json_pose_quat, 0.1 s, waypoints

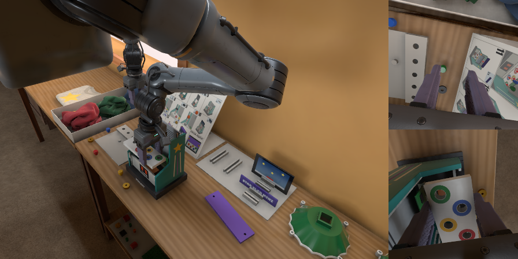R 219 -26 157, -1 5 -100, -100 -5 0, 58. L 403 333 141, 0 -1 -100, 100 0 0, 38. Base. Camera -122 -534 728, 58 55 -60, 71 -70 6
{"right": {"position": [0.219, -0.026, 0.157], "rotation": [0.015, -0.724, 0.689, 0.019], "gripper": 0.058}, "left": {"position": [0.403, 0.333, 0.141], "rotation": [0.004, 0.707, 0.708, -0.002], "gripper": 0.038}, "base": [0.000, 0.000, 0.000]}

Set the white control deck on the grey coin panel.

{"right": {"position": [0.222, -0.024, 0.143], "rotation": [0.020, -0.709, 0.705, 0.017], "gripper": 0.048}, "left": {"position": [0.403, 0.333, 0.142], "rotation": [0.004, 0.709, 0.705, -0.002], "gripper": 0.039}}
